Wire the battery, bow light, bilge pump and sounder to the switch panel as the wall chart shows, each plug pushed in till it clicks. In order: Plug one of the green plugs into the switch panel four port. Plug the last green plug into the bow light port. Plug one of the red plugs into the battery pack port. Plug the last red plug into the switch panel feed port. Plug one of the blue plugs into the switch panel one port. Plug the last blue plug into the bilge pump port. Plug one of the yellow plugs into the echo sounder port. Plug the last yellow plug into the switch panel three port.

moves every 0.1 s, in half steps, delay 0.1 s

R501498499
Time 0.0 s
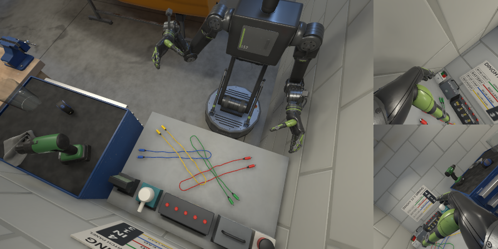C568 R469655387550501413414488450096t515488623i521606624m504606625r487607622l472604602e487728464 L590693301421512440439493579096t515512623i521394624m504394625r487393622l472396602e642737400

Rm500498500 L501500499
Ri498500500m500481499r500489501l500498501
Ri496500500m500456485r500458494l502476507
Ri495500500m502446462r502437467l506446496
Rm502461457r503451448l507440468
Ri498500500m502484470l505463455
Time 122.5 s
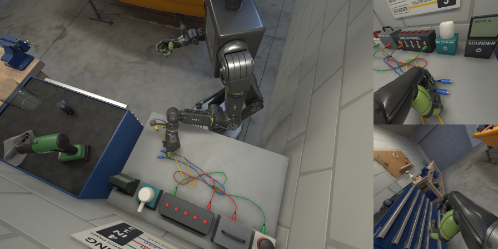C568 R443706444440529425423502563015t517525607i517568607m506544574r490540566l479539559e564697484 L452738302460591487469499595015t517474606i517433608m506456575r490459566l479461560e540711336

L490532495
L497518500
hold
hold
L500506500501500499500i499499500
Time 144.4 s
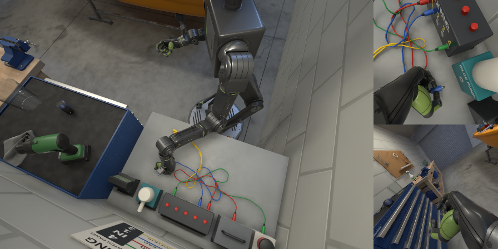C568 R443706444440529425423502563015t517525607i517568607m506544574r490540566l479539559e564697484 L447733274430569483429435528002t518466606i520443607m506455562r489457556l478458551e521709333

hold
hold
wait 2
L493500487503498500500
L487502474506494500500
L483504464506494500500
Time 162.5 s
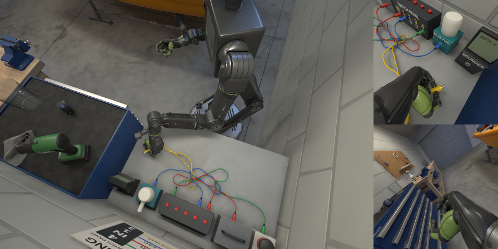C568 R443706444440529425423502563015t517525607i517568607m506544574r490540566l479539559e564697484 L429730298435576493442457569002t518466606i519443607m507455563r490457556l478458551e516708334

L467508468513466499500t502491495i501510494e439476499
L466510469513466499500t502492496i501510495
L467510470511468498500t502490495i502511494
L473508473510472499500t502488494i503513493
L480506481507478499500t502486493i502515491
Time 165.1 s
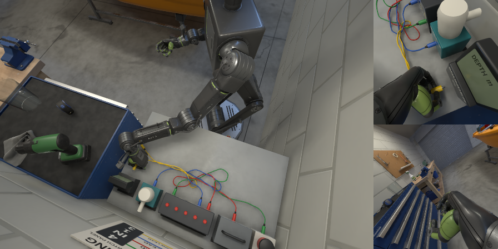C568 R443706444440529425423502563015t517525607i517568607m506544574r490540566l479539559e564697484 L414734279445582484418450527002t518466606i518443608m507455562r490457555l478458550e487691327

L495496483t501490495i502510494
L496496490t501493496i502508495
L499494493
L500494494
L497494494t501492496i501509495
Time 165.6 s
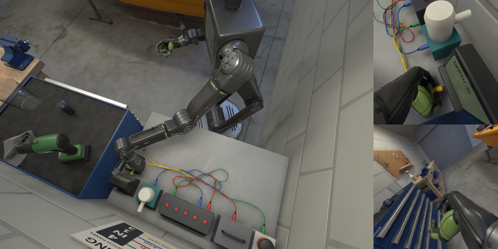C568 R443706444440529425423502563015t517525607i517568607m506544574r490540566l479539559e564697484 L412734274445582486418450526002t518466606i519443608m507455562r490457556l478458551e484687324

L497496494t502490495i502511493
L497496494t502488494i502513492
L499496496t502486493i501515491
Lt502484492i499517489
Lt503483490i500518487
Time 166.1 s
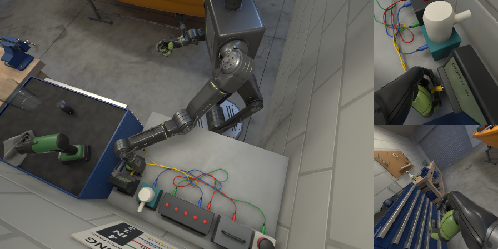C568 R443706444440529425423502563015t517525607i517568607m506544574r490540566l479539559e564697484 L412734273445582486418450526001t518465606i522443608m507455562r490457556l478458551e484686324

hold
Li503518488
Lt504483490
L499496496
L495496491
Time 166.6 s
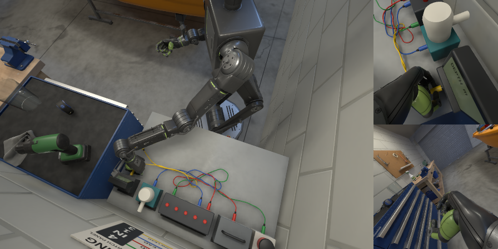C568 R443706444440529425423502563015t517525607i517568607m506544574r490540566l479539559e564697484 L412734273445582486418449526001t517465605i519443607m507455562r490457556l478458551e484686324

L492494486
L491494481
L491494481
L492496483
hold
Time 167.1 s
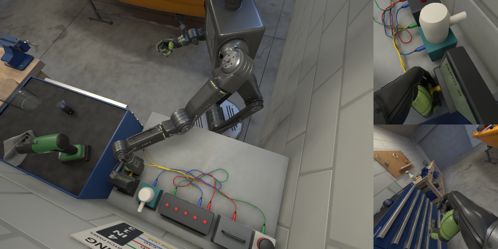C568 R443706444440528425423502563015t517525607i517568607m506544574r490540566l479539559e564697484 L411734272445583486417450525001t517465605i518443607m507455562r490457556l478458551e482683323

hold
L495496488
L497494494
L499496501
L503496506
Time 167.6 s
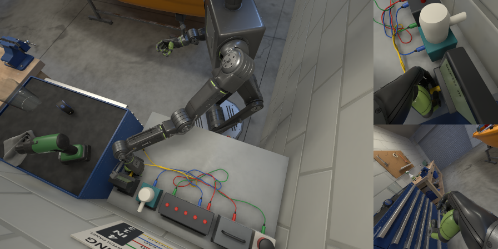C568 R443706444440528425423502563015t517525607i517568607m506544574r490540566l479539559e564697484 L411734271445582486418450526001t517465605i518443607m507455562r490457556l478458551e482684323

L502498509
L504498507t502483490
hold
L503498506
hold
Lt501489494i502511494
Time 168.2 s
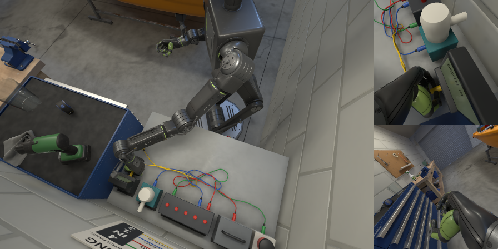C568 R443706443440529425423502563015t517525607i517568607m506544574r490540566l479539559e564697484 L411734272445582486418449526001t518465605i519443607m507455562r490457556l478458551e483685323

Lt500498499i500502499
Lt500502500i500499500
Lt500504501i500497500
Lt500508500i499492499m500501502r500501501l500501501
Lt499509501i499490499m500501506r500501502l500500503
Lt499505500i499492500m500502507r500502506l500501504
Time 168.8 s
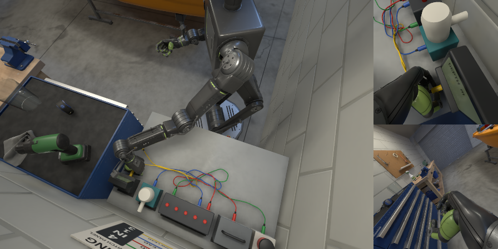C568 R443706444440529425423502563015t517525607i517568607m506544574r490540566l479539559e564697484 L411734273445582486418449526008t518470606i518438608m507455563r490457556l478458551e483685324

Lt499501500i499497500m500501507r500501504l501503504
L507490502m499500506r500501506l501502505
L517474504500502500500i500501500r500501505
L527458508500508500500r500501503
L530450518499518501500r500500502l500500501
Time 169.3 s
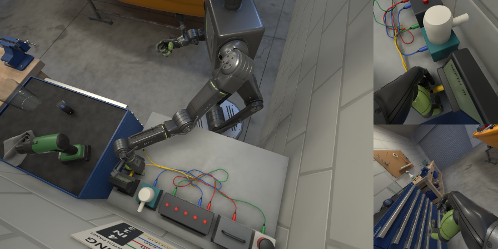C568 R443706444440529425423502563015t517525607i517568607m506544574r490540566l479539559e564697484 L412732273445582486418449526015t517475606i517431607m506457573r490460564l479461558e484687324

L529454528496528504500m500500501l500500501e545536496
L523468528494532508500
L518484522493532510500
L512492516491532511500
L509496516490534512500
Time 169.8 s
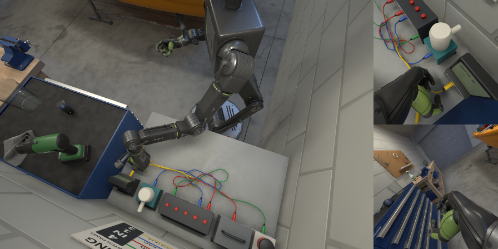C568 R443706444440529425423502563015t517525607i517568607m506544574r490540566l479539559e564697484 L419722279438579497430447548015t517474606i517432607m506457574r490460566l478461559e496696324

L508500514489532515500
L508502512489532515500
L507504510488532514500
L507504510488532514500
L505504512488532514500
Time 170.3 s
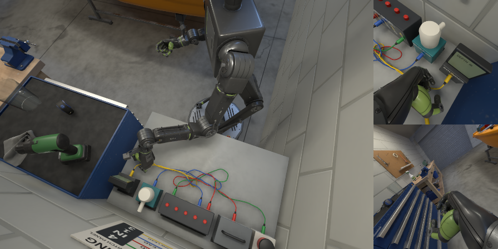C568 R443706444440529425423502563015t517525607i517568607m506544574r490540566l479539559e564697484 L420722283430570509456446572015t517474606i517432607m506457574r490460566l478461559e510703323

L505504512488532511500
L505504512488532511500e547504483
L504504510488532511500e547500481
L504504513487534509500
L505504512487534509500
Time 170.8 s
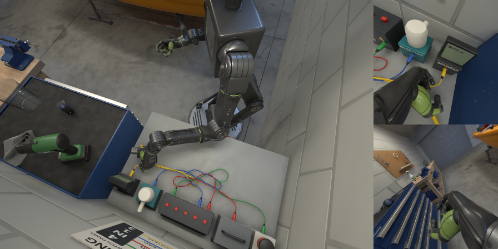C568 R443706444440529425423502563015t517525607i517568607m506544574r490540566l479539559e564697484 L421724286427564524486452587015t517474606i517432607m506457574r490460566l478461559e524705319

L504506510487534509500
L502504511487532507500
L502504511487532507500
L502504511487534507500
L502504511486532505500
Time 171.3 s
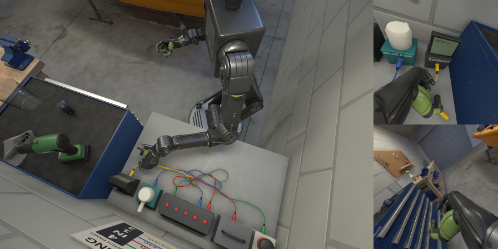C568 R443705444440529425423502563015t517525607i517568607m506544574r490540566l479539559e564697484 L422725290432563538519464592015t517474606i517432607m506457574r490460566l478461559e533703314

L504504513486532505500
L504504513486534505500
L501502513484534506500
L501502513486532505500
L504504513484532504500
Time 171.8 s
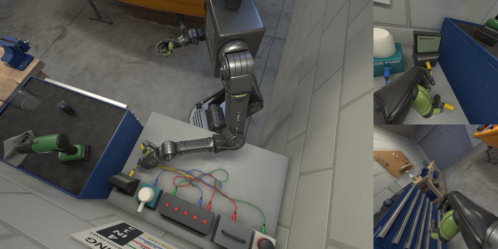C568 R443705444440529425423502563015t517525607i517568607m506544574r490540566l479539559e564697484 L423726293443566549549479585015t517474606i517432607m506457574r490460566l478461559e539697306

L502504514484534504500
L502504514484532504500
L501502513484532504500
L501502513484532504500
L501500513484530504500
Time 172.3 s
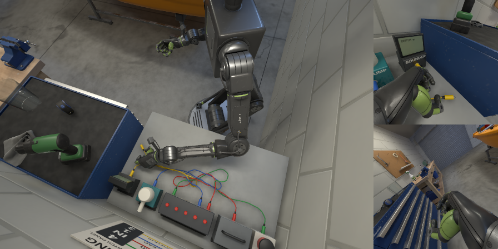C568 R443705444440529425423502563015t517525607i517568607m506544574r490540566l479539559e564697484 L425728296456572554573493568015t517474606i517432607m506457574r490460566l478461559e540690297

L502500511487524501500
L501500507493514501500
hold
hold
hold
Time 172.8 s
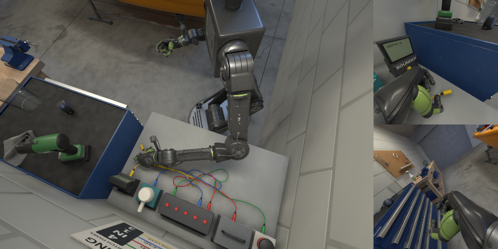C568 R443705444440529425423502563015t517525607i517568607m506544574r490540566l479539559e564697484 L425729298464576554584501554015t517474606i517432607m506457574r490460566l478461559e539686293

hold
hold
L498498504
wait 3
L493504510493500495500t500499500i500501500
L484514518485502489500t501493498i501506498m500500498r500500498l501500499
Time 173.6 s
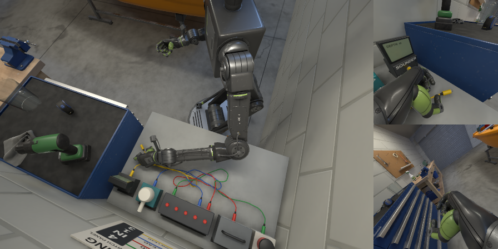C568 R443705444440529425423502563015t517525607i517568607m506544574r490540566l479539559e564697484 L425729298465577554584500555015t517474606i517432607m506457574r490460566l478461559e539686293

L476522527478502485500t500497499i500503499m500499500r500500499l501500500
L472526531474502483500t501492497i501508497m500500498r500500498l500500498
L472530529474502486500t500501500i500501500m500500501r500500501l500500501
L478534523479500489500t501496499i501506499m500500498r500500499l500500499
L487534518488500492500t500504502i499496502m500500502r500500502l500500501
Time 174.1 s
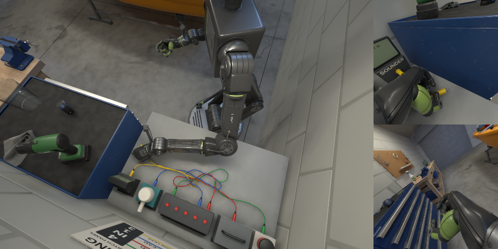C568 R443706444440529426423502563015t517525607i517568607m506544574r490540566l479539559e564697484 L419737305477590537585500553006t518468604i518438606m506457573r490460565l479461559e529691299

L495530510i499496502r500500501
L500518503
L501506501m500499501
Lt499502501
Lt499502502
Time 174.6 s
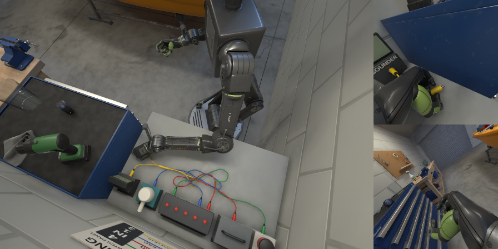C568 R443705444440528425423502563015t517525607i517568607m506544574r490540566l479539559e564697484 L418742306479592533585501553009t518470605i518435607m506457574r490460566l478461559e525693302

hold
Lt499497502i500504501
Lt499497501
Lt500496500i501505500
L501506501i501505500
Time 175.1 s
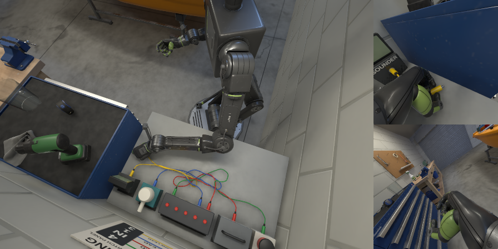C568 R443705444440528425423502563015t517525607i517568607m506544574r490540566l479539559e564697484 L418742306479592533585500553007t518469606i518438608m506456574r490460566l478461559e525693302

L500504503i500505500
L500502503t499500501i499500500
Lt500495497i501506496m500500498r500500499l501500499
L503502503t501488493i502512492m500500497r500500497l501500497
L501500501t502483490i504517489m500500497
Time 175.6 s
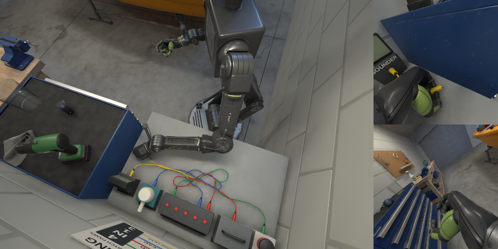C568 R443705444440529425423502563015t517525607i517568607m506544574r490540566l479539559e564697484 L418742306479592533585500553002t518466605i518442607m506456573r490460565l479461559e525694302

Lt502486493i503514492m500500497r500500497l501500497
Lt501489495i502511495m500500497r500500497
Lt500493498i501507498m500500497l500500498
Lm500500497r500500497l500500498
Lm500500497l500500498
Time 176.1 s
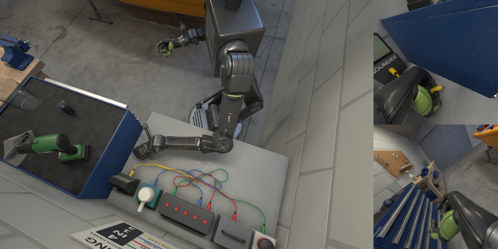C568 R443705444440529425423502563015t517525607i517568607m506544574r490540566l479539559e564697484 L418742306479592533585500553001t518465605i518442607m506456568r490460561l479461555e525694302

Lt501491496i502510495m500500497r500499497l500499498
L500488500t501489494i502512493m500500497l500499498
L500464500t502487493i503513492
L509446495504492502500t501491496i502509495m500499498r499499498l500499499
L523446487508480503500t501493497i502508496m500499498l500499499
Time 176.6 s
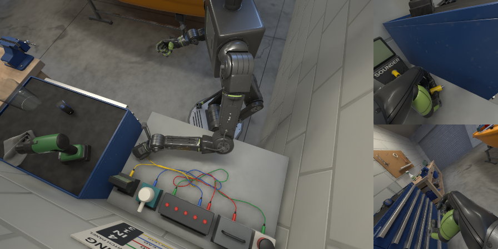C568 R443706444440529425423502563015t517525607i517568607m506544574r490540566l479539559e564697484 L418737306479592534584500554001t518465605i518443607m506456564r490459557l479460552e526693301

L533460480511472506500r500499499l500499499
L539474477512468508500t501491495i501510495r500498499
L541484476514466506500t501488494i501511493
L541490476514466506500t502487493i503513492e546510512
L541490476514466506500t502485492i503515491
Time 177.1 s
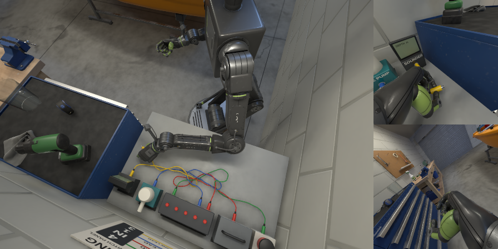C568 R443705444440528425423502563015t517525607i517568607m506544574r490540566l479539559e564697484 L427729300463586536566497575001t517465606i518443607m506455562r490457555l478458551e537694301

L538490476513466505500t502489494i502511494
L539492477514464503500t502491496i502508496
L541494476514464503500t502491495i502509495
L539494477511464503500t502488494i502511494
L539496477511464503500t501489494i501510494
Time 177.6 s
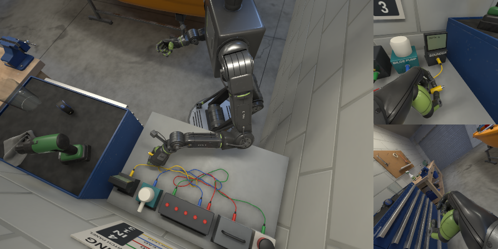C568 R443705444440528425423502563015t517525607i517568607m506544574r490540566l479539559e564697484 L438727293448579532538488592001t518466606i519443608m506455562r490457555l478458551e548698308

L539496477513464502500i502511494
L538496476513464502500i502510494
L538498476513464502500t501493496i501507496e514512527
L538500476511464500500
L538500476510464499500
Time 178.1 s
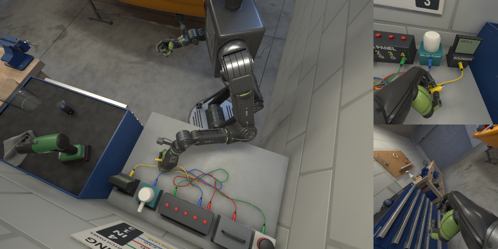C568 R443705444440528425423502563015t517525607i517568607m506544574r490540566l479539559e564697484 L449726286437575521505476597002t518465605i518443608m506455562r490457555l478458551e554702317

L539500477510464499500
L536500477510464499500
L538502476510464499500
L536502477511464498500t501492496i502509495e495506515
L536504477511464498500t501493497i501508496
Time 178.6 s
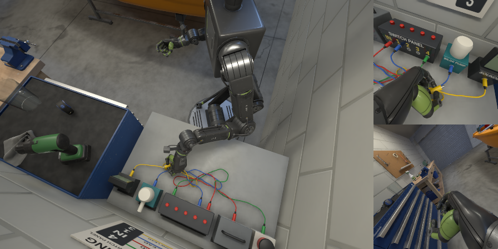C568 R443705444440528425423502563015t517525607i517568607m506544574r490540566l479539559e564697484 L459727279432573506472466590002t518465605i518442608m506455562r490457555l478458551e554706326

L536504475510464496500
L536506475510464496500
L536506475510464496500
L535506476512464495500i502508496
L535508476512464495500e480504499
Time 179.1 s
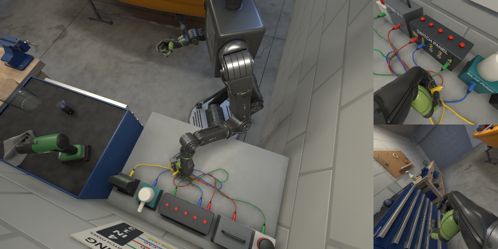C568 R443705444440528425423502563015t517525607i517568607m506544574r490540566l479539559e564697484 L470729271435576491443459571002t518466606i518442608m506455562r490457555l478458551e550708329

L535508476510464493500e480502496
L536508475510464493500e476502495
L535510476510464493500e473502495
L531510477510468493500e475502493
L523508481509474495500e479500492
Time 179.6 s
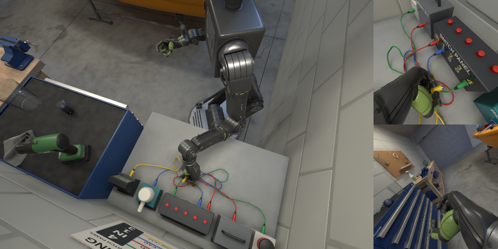C568 R443705444440528425423502563015t517525607i517568607m506544574r490540566l479539559e564697484 L480732264445581479421457543002t518465606i519442608m506455562r490457555l478458551e544709329

L516504488504482496500
hold
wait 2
L500498500
hold
hold
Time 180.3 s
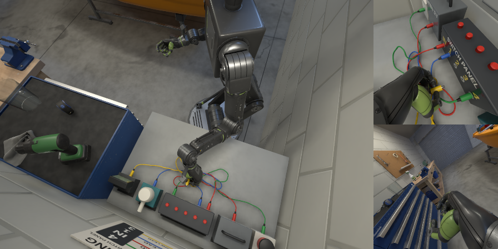C568 R443705444440528425423502563015t517525607i517568607m506544574r490540566l479539559e564697484 L483733261449582476416457533002t518465606i519442608m506455562r490457555l478458551e541709328

hold
L493502487506498497500
L487504474510498496500
L482506462513498496500t501491496i501510495
L480506458514498495500
L484502465510498496500t500490496
